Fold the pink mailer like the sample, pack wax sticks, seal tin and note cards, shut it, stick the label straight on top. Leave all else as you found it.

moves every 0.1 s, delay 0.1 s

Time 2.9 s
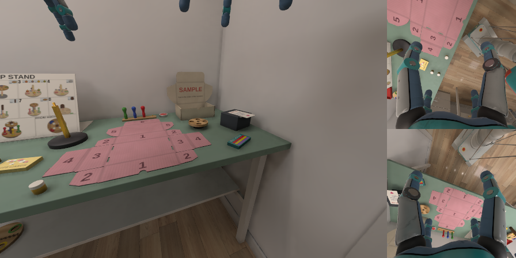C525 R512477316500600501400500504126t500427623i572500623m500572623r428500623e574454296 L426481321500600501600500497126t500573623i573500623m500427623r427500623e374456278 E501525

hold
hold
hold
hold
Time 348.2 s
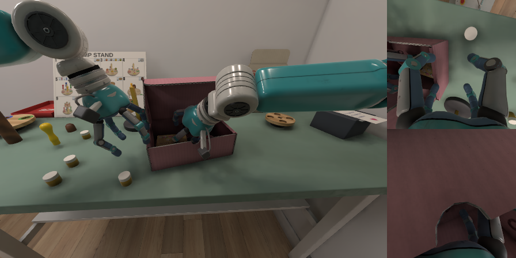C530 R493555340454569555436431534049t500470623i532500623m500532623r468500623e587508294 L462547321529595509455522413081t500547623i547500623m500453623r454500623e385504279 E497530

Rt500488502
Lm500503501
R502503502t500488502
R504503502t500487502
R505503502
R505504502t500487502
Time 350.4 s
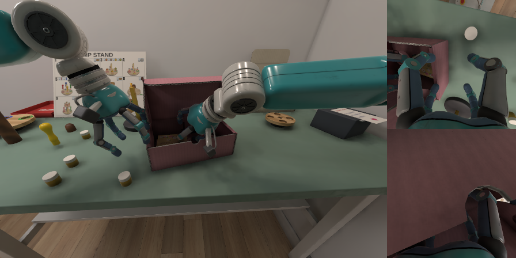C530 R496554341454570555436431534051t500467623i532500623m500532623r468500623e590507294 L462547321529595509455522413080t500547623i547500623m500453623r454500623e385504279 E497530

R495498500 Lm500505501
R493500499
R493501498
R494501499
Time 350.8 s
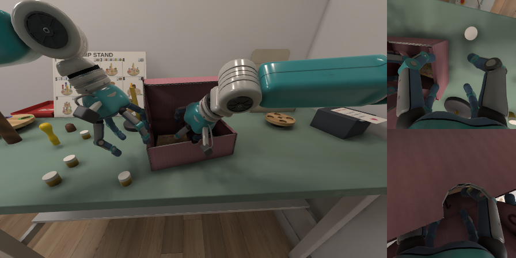C530 R494553341454570555436431534051t500468623i532500623m500532623r468500623e588507294 L462547321529595509455522413080t500547623i547500623m500453623r454500623e385504279 E497530

R495501499
R496501499
R497500500
hold
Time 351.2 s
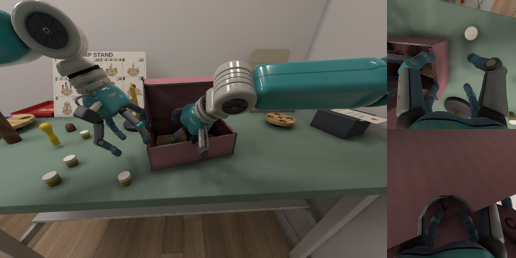C530 R492554340454570555436431534051t500468623i532500623m500532623r468500623e586508294 L462547321529595509455522413080t500547623i547500623m500453623r454500623e385504279 E497530

hold
Li493500502
R501498501t500492500i508500500m500508500r492500500
R503495501t500483500i517500500m500517500r483500500 Lm500506501
R504492501499501500500t500482500i518500500m500518500r482500500
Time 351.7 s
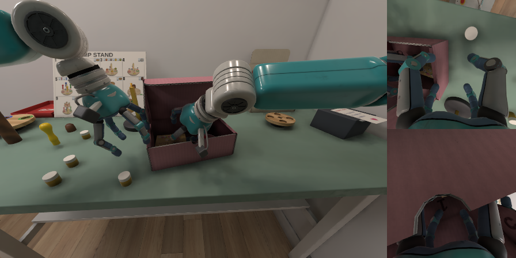C530 R492553340454570555436431534059t500463623i536500623m500536623r464500623e586508294 L462547321529595509455522413080t500547623i547500623m500453623r454500623e385504279 E497530

R503492501498500500500 L499513498i493500501
R502494500493499499500t500491500 Lm500506500
R501497499487498499500t500496500
R499500499483497499500t500500499
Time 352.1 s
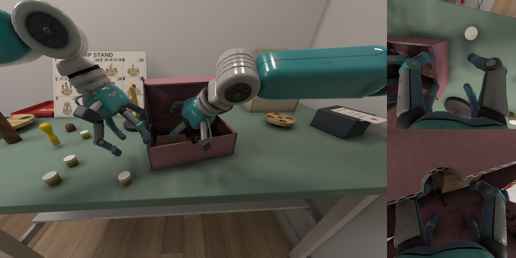C530 R493550340454574549436434539090t500447624i551500623m500551623r449500623e587505295 L462547321529595509455522413080t500547623i547500623m500453623r454500623e385504279 E497530

R498501498482497499500
R498500498482496499500t500501500
R498500499482496498500
R498500499482497498500
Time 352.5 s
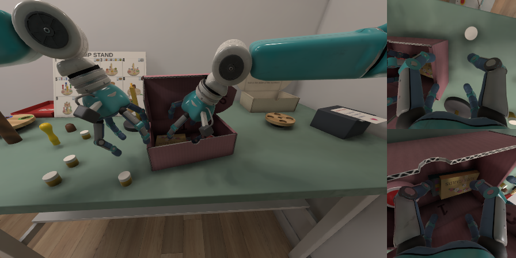C530 R492551338453584526433447552090t500448623i551500623m500551623r449500623e585499298 L462547321529595509455522413080t500547623i547500623m500454623r454500623e385504279 E497530

R498500498481497499500 Li492500501
R498501498482497499500
R498501499485497499500
R498501499489498500500
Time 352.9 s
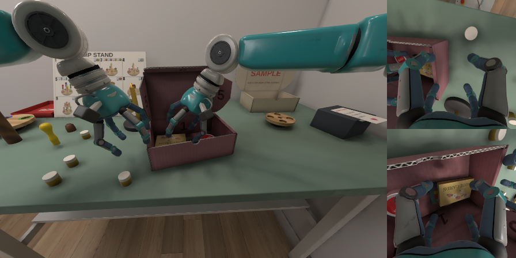C530 R491551337454589501430463561090t500448623i551500623m500551623r449500623e579498300 L462547321529595509455522413080t500547623i547500623m500454623r454500623e385504279 E497530

R499500500495499500500
hold
hold
hold
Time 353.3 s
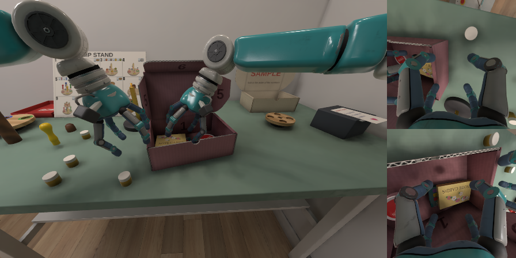C530 R491551336454589494429467562090t500448623i551500623m500551623r449500623e576498300 L462547321529595509455522413080t500547623i547500623m500454623r454500623e385504279 E497530

hold
R500503500
R500508501 Li491500500
R500510501
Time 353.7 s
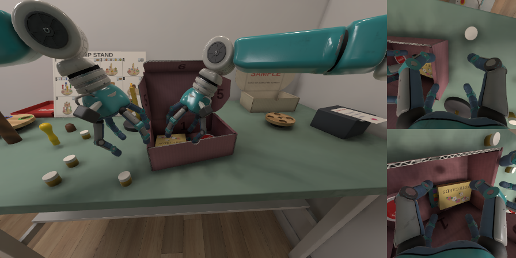C530 R491552336454589494429467562090t500448623i551500623m500551623r449500623e576499300 L462547321529595509455522413080t500547623i547500623m500454623r454500623e385504279 E497530

R500509501
R500506501
Li491500501
R500499500500499501500
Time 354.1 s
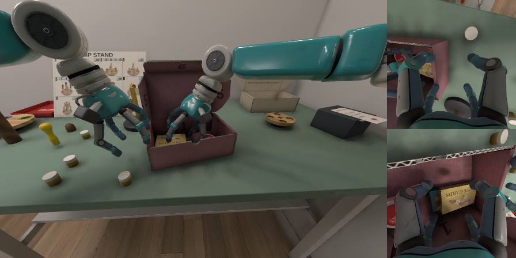C530 R491556336454589494429467562090t500448623i551500623m500551623r449500623e575501299 L462547321529595509455522413080t500547623i547500623m500454623r454500623e385504279 E497530

R500499500e501497501
R500499501500500500500 L499513498
R500499501 Li490500501
hold
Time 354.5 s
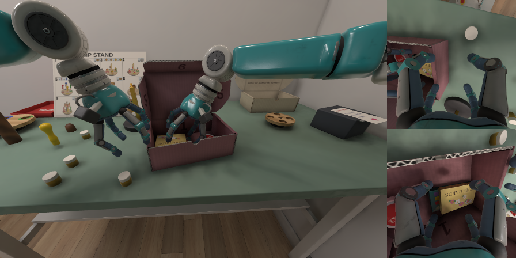C530 R491556336453588494429467562090t500448623i551500623m500551623r449500623e575500300 L462547321529595509455522413080t500547623i547500623m500454623r454500623e385504279 E497530

hold
R501502501
R500504501
R500505500
R500505500
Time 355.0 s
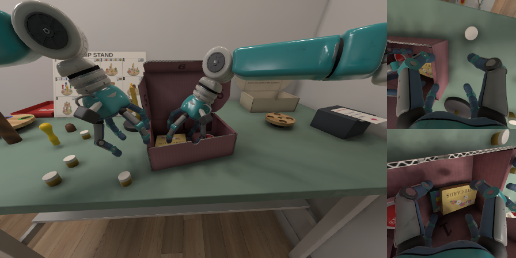C530 R491556336454588494429467562090t500448623i551500623m500551623r449500623e575500299 L462547321529595509455522413080t500547623i547500623m500454623r454500623e385504279 E497530

R500505501 Li489500501
R500504501
R500499501t500501500
hold
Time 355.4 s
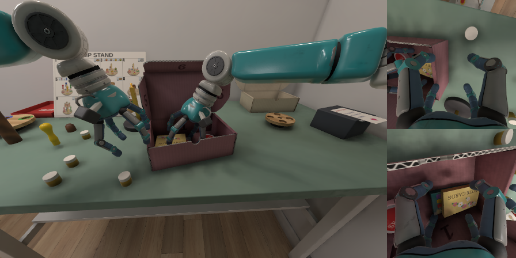C530 R491558336454588494429467562090t500448623i551500623m500551623r449500623e575501299 L462547321529595509455522413080t500547623i547500623m500454623r454500623e385504279 E497530

Lm500506501
R500500500
Li489500502
hold
Rt500505500i495500500m500495500r505500500
Rt500510500i490500500m500490500 Li489500501
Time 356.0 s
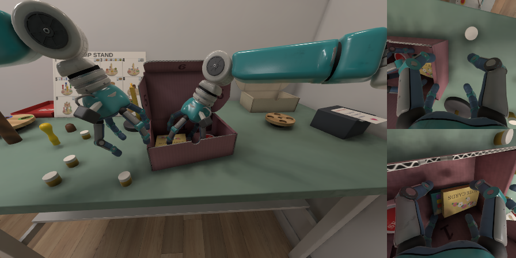C530 R491558336454588494429467562089t500449623i551500623m500551623r449500623e575501299 L462547321529595509455522413080t500547623i547500623m500454623r454500623e385504279 E497530

Ri495500500m500495500r505500500
Rt500502500i495500500m500495500r505500500
Rt500502500i496500500m500496500r505500500
Rr505500500
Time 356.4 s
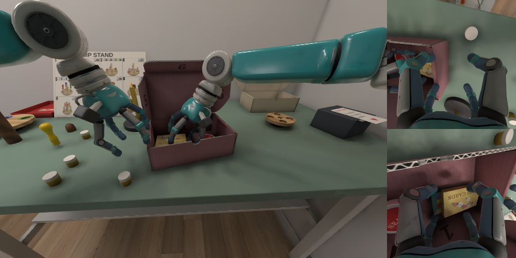C530 R491558336454588494429467562074t500457623i545500623m500545623r454500623e575501299 L462547321529595509455522413080t500547623i547500624m500454623r454500623e385504279 E497530

Rt500504500i495500500m500495500r505500500
Rt500508498i490500498m500490498r511500498 Li489500500
Rt500512498i485500497m500485497r517500497
Rt500509498i491500498m500491498r513500498
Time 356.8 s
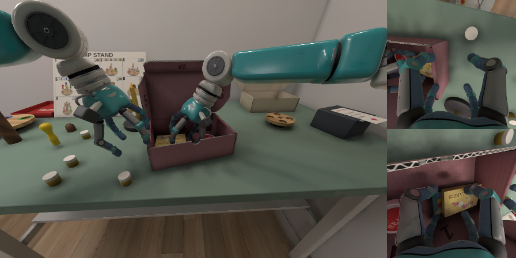C530 R491558336454588494429467562063t500459623i536500622m500536622r457500623e575501299 L462547321529595509455522413080t500547623i547500623m500454623r454500623e385504279 E497530

R499499501t500505499i499500500m500499500r508500499
Rt500503500i506500502m500506502r505500500 Lm500506500
Rt500501500i508500502m500508502r503500500
Rt500501500i508500501m500508501r501500500
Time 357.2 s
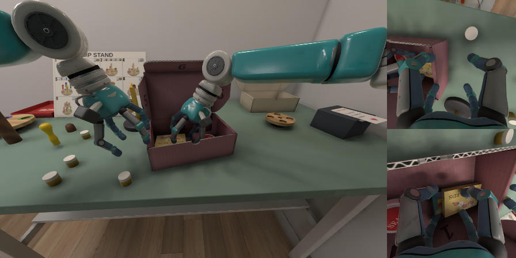C530 R491558336454588494429467562059t500459623i532500622m500532622r458500623e575501299 L462547321529595509455522413080t500547623i547500623m500454623r454500623e385504279 E497530

Rt500501500i506500500m500506500r501500500
Rt500501500i505500500m500505500r501500500 Li488500500
Rt500501500r501500500
Rt500501500
Rt500504500i497500500m500497500r505500500
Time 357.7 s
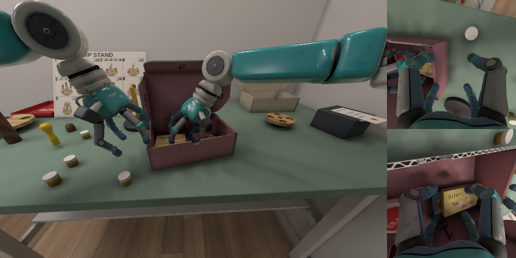C530 R491558336454588494429467562070t500458623i541500623m500541623r456500623e575501299 L462547321529595509455522413080t500547623i547500623m500454623r454500623e385504279 E497530

Rt500507499i491500499m500491499r511500499
R500501500t500512498i484500497m500484497r518500497
Rt500514497i484500496m500484496r520500496
Rt500517496i485500496m500485496r523500495
Rt500513498i496500500m500496500r517500497
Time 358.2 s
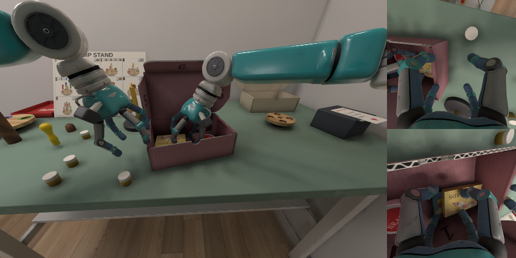C530 R491558336454588494429467562057t500460623i530500621m500530621r458500623e575501299 L462547321529595509455522413080t500547623i547500623m500454623r454500623e385504278 E497530

Rt500509499i504500502m500504502r513500498
Rt500507499i509500503m500509503r510500499
Rt500506499i509500502m500509502r508500499
Rt500505499i508500501m500508501r506500499 Li488500501
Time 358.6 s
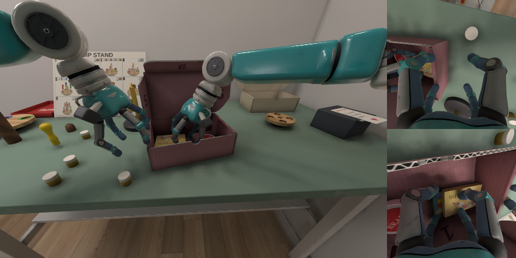C530 R491558336454588494429467562051t500461623i525500621m500525621r458500623e575501299 L462547321529595509455522413080t500547623i547500623m500454623r454500623e385504279 E497530

R500500501t500504499i506500501m500506501r505500499
R501501502i505500501m500505501
R503501502t500504500m500504501r504500500
R504501502t500505500i501500500m500501500r506500500
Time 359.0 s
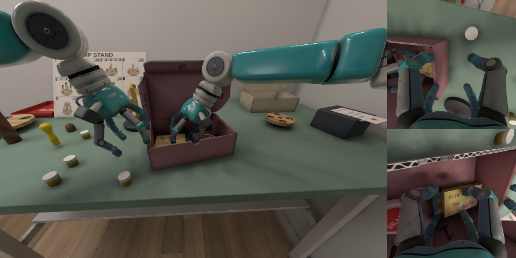C530 R491559336454588494429467562061t500460623i534500623m500534623r458500623e575501299 L462547321529595509455522413080t500547623i547500623m500454623r454500623e385504279 E497530

R505501502t500507499i496500499m500496499r509500499
R506501502t500508499i495500499m500495499r511500499
R506501503t500507499i497500499r510500499
R506500503t500506499i501500500m500500501r508501499
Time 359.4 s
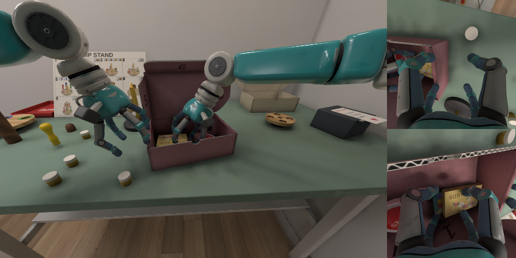C530 R493559337453588494429467562059t500460623i533500622m500533622r458500623e576501299 L462547321529595509455522413080t500547623i547500623m500454623r454500623e385504279 E497530

R505500502t500505499m500503500r506501499
R503501501t500504500i503500501
Ri503500501m500503501r505501500 Li487500501
Rt500503500i503500501m500503501r505501500
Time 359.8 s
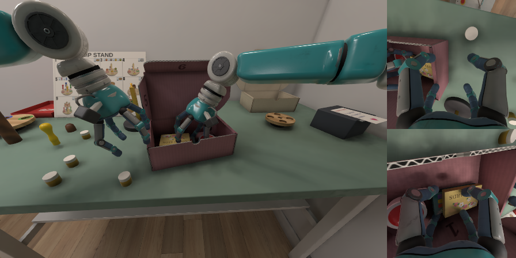C530 R494559337453588494429467562061t500460624i534500623m500535622r457500623e577501299 L462547321529595509455522413080t500547623i547500623m500454623r454500623e385504279 E497530

Rr504501500
Rt500502500m500501500r503501500
Rt500501500i499500500m500499500r501500500
Rt500499500i500500499m500500499r499500500
Rt500498500i502500500m500502500r498500500 Li487500500
Rt500496500i504500500m500504500r497500500
Rt500495500i506500500m500506500r496500500
Rt500492499i510500500m500510500r491500500
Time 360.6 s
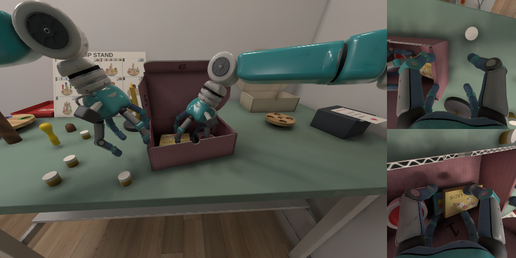C530 R495559337454588494429467562067t500457624i538500623m500538623r455500623e577501299 L462547321529595509455522413080t500547623i546500623m500454623r454500623e385504279 E497530

Rt500492499r490500500
Rt500493499i506500500r490500500
Rr490500499
Rt500497500r490500499
Rr490500499
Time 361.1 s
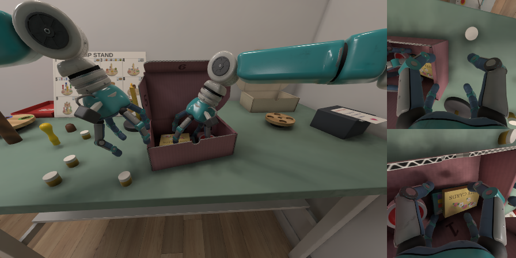C530 R494558337454588494429467562084t500450623i547500623m500547623r450500623e577501299 L462547321529595509455522413080t500547623i546500623m500453623r454500623e385504279 E497530

Rt500499500
Rr491500499
Rt500500501r497500500
R501500501t500502500i498500500m500498500r500500501
R501495501t500501500i501500500m500500501
R500488501t500497500i505500500m500504500r498500500
R499480501t500495500i508500500m500507500r497500500
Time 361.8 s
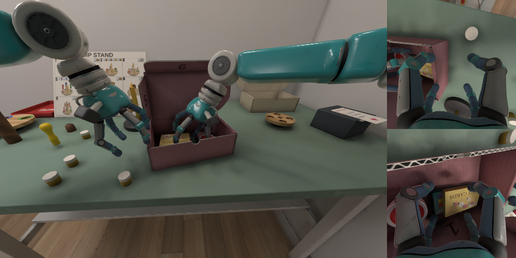C530 R495558337454589494429467562082t500451623i546500623m500547623r448500623e578501299 L462547321529595509455522413080t500547623i546500623m500454623r454500623e385504279 E497530

R500476500500500501500m500507500
R503474496502499502500
R506474492505497502500m500502500
R509473490507496503500
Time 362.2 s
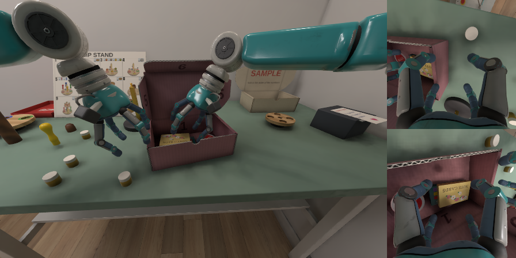C530 R495548336452588495429465561094t500446623i554500623m500554623r446500623e581497300 L462547321529595509455522413080t500547623i547500623m500454623r454500623e385504279 E497530

R511473488507496505500
R518475485505496507500e533491493
R525478483503495508500
R530480482501495509500
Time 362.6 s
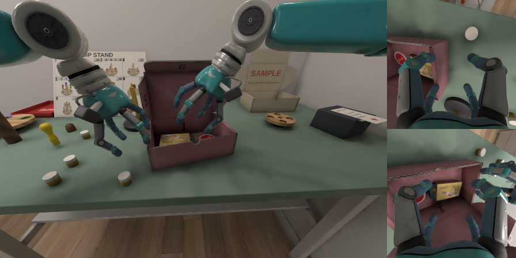C530 R500537331447585501428454553094t500446623i554500623m500554623r446500623e593493298 L462547321529595509455522413080t500547623i547500623m500454623r454500623e385504279 E497530

R531481481499495509500
R527484484499495508500
R520488488499496506500 Lm500507500
R511494494
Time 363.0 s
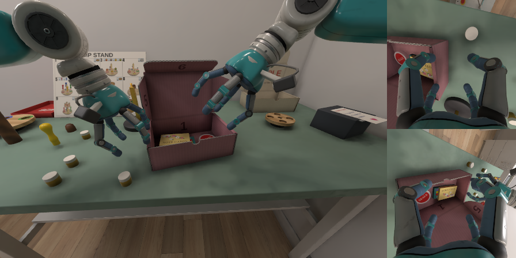C530 R512529322436577497431445547095t500446623i554500623m500554623r446500623e609493290 L462547321529595509455522413080t500547623i546500623m500454623r454500623e385504279 E497530

hold
R499499501500500500500
hold
R501498502t500498500i502500500m500502500r498500500
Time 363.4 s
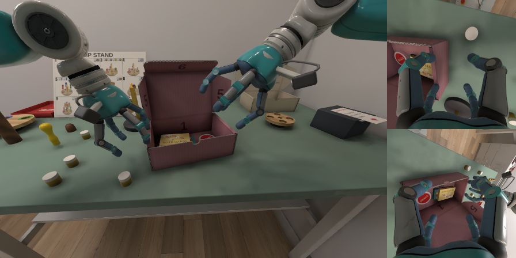C530 R515527321435575496432443546095t500446623i554500623m500554623r446500623e613493287 L462547321529595509455522413080t500547623i546500623m500454623r454500623e385504279 E497530

R508492506497500502500
R516484511493499504500
R524478516491499505500
R527474519490499506500 Lm500506500
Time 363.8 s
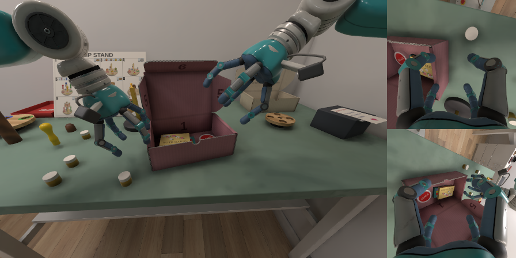C530 R519524323432573492433443548098t500444623i556500623m500556623r444500623e614492287 L462547321529595509455522413080t500547623i546500623m500454623r454500623e385504279 E497530

R525473520490499506500
R519476522491499505500
R508481527
R498486531
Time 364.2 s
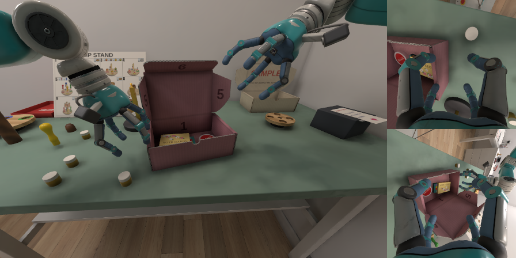C530 R529512331426565481438445555098t500444623i556500623m500556623r444500623e614490287 L462547321529595509455522413080t500547623i546500623m500454623r454500623e385504279 E497530

R492490531499500500500
R492494529 Lm500506501
R492501524
R491508518
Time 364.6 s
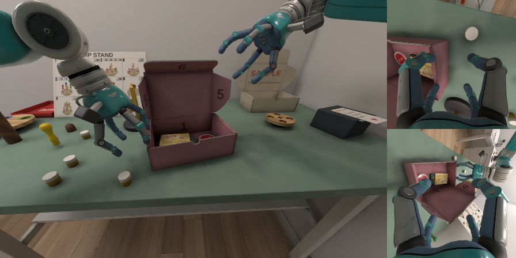C530 R528508342426564480438445556098t500444623i556500623m500556623r444500623e604487294 L462547321529595509455522413079t500547623i546500623m500454623r454500623e385504279 E497530

R491511515 Lm500505501
R492511514
R493510512 Li488500500
R494508509
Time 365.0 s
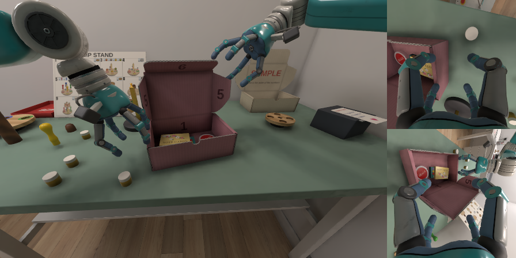C530 R524511350426564480438446556098t500444623i556500623m500556623r444500623e596488298 L462547321529595509455522413079t500547623i546500623m500454623r454500623e385504279 E497530

hold
R499501502
hold
hold
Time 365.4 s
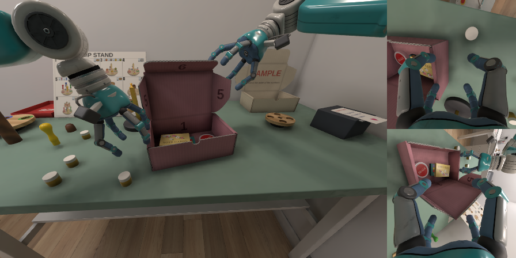C530 R522514352426564480438446556098t500444623i556500623m500556623r444500623e593488299 L462547321529595509455522413079t500547623i546500623m500454623r454500623e385504279 E497530

R498502499
R496504496e504500499 Lm500504500
R495506495
R495505495
R495505493 Li488500501
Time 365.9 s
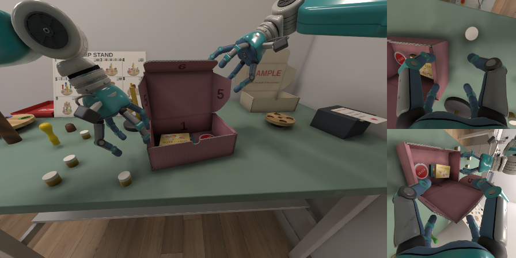C530 R521515351426564480438445556098t500444623i556500623m500556623r444500623e594488298 L462547321529595509455522413079t500547623i546500623m500454623r454500623e385504279 E497530

R496504492500500499500 Lm500504501
R497503490
R498503488m500497500
R499503486m500496500
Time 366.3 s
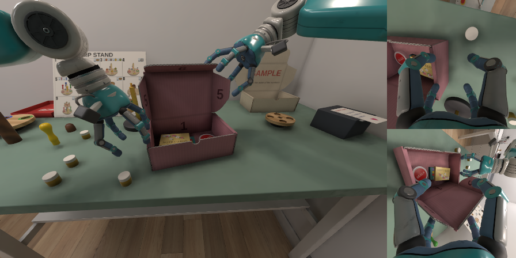C530 R519517348426565480438446556101t500444623i556500623m500559623r443500623e596490297 L462547321529595509455522413079t500547623i546500623m500454623r454500623e385504279 E497530

R499503485
R499504485r502500500
R499504485m500498501 Lm500503500
R499504487m500498501r504500500
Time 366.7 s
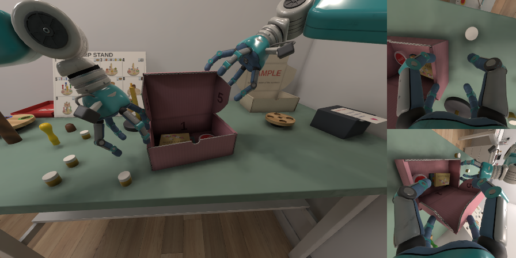C530 R519518341426565481438446556098t500444623i556500623m500556623r441500623e601492294 L462547321529595509455522413079t500547623i546500623m500454623r454500623e385504279 E497530

R499503489r505500501
R499502493
Rr507500501 Lm500503501
hold
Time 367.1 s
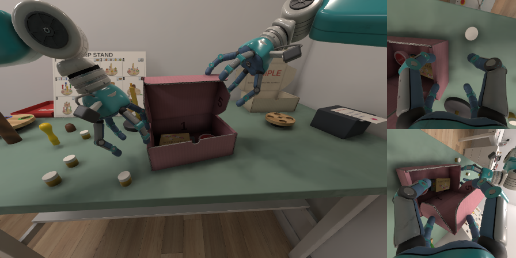C530 R519520336426565480437446556097t500444623i556500623m500555623r440500622e605493292 L462547321529595509455522413079t500547623i546500623m500454623r454500623e385504279 E497530

Rm500501500r508500501
Rr509500501
hold
Rr509500501 Lm500502501
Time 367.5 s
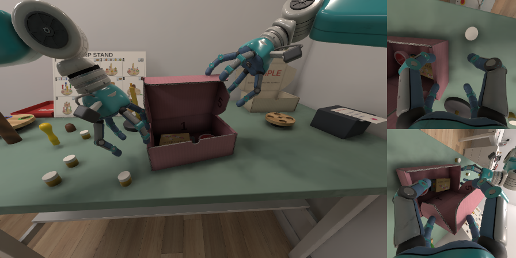C530 R519520336426565480437446556097t500444623i556500623m500555623r441500623e605493292 L462547321529595509455522413079t500547623i546500623m500454623r454500623e385504279 E497530

R499499501r509500501
Rm500501500
hold
Rr508500501
